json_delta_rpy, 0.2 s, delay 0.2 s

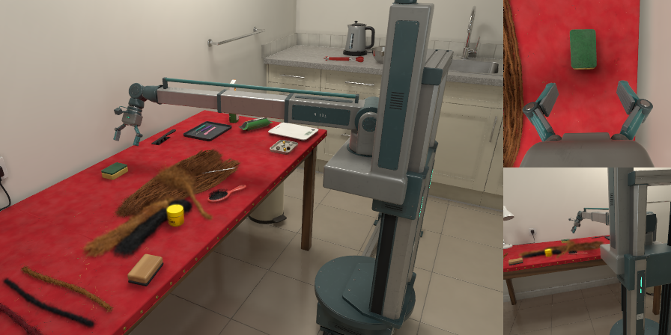R 1014 305 859, 3 52 -85, 100 4 5, 96. Base. Camera -273 1484 1539, 44 -78 -44, -88 -48 -2

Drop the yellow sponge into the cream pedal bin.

{"arm": {"position": {"x": -2.5, "y": 22.5, "z": -16.5}}}
